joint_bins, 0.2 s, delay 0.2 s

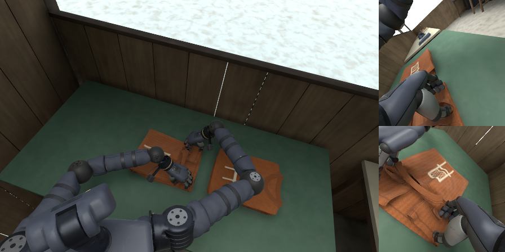R joints 69 71 -76 85 112 -67 -63, 507 -394 31, -4 -9 -100, 36 93 -10, 39, tips 15 20 124, 21 73 125, 4 75 126, -13 75 121, -28 76 109. L joints 70 -14 -87 74 98 -56 -43, 321 -287 31, -7 -12 -99, 52 84 -14, 41, tips 15 -18 125, 21 -74 126, 4 -74 125, -12 -75 122, -28 -77 109. Torso joints 615. Base. Camera -93 -175 1078, 58 -17 -80, -18 -98 7

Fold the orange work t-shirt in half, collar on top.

129 120 129 125 126 126 128 104 128 128 128 128 128 128 128 127 128 128 128 128 128 128 128 129 134 128 133 126 130 133 107 128 128 128 128 128 128 128 128 128 128 128 128 128 128 128 128 128 128 122
